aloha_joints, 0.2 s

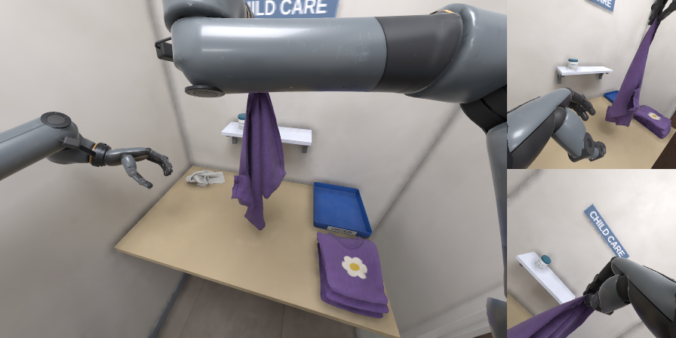R joints 121 51 -78 110 62 -109 85, 557 -46 581, 39 -36 -85, 85 -21 48, 0, tips 15 40 124, 24 50 125, 6 51 126, -13 48 121. L joints 56 86 -47 92 147 -64 -11, 558 250 335, -35 -62 -70, -82 56 -9, 52, tips 17 -12 124, 27 -81 124, 6 -81 124, -16 -81 121. Torso joints 686. Base. Head -4 36. Camera 138 -6 656, 81 -6 -59, -7 -100 0
[0.970, 1.509, -0.816, 1.602, 2.573, -1.124, -0.197, 0.54, 0.017, -0.012, 0.124, 0.027, -0.081, 0.124, 0.006, -0.081, 0.124, -0.016, -0.081, 0.121, 2.111, 0.894, -1.364, 1.923, 1.078, -1.903, 1.481, 0.00, 0.015, 0.040, 0.124, 0.024, 0.050, 0.125, 0.006, 0.051, 0.126, -0.013, 0.048, 0.121, 0.686, 0.000, 0.000, 0.000, -0.070, 0.631]

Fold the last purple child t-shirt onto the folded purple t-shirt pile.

[0.965, 1.507, -0.815, 1.615, 2.582, -1.104, -0.181, 0.55, 0.017, -0.012, 0.124, 0.026, -0.082, 0.124, 0.006, -0.081, 0.125, -0.016, -0.081, 0.121, 2.111, 0.894, -1.364, 1.923, 1.078, -1.903, 1.481, 0.00, 0.023, 0.081, 0.100, 0.022, 0.024, 0.111, 0.006, 0.035, 0.117, -0.013, 0.047, 0.121, 0.686, 0.000, 0.000, 0.000, -0.067, 0.634]
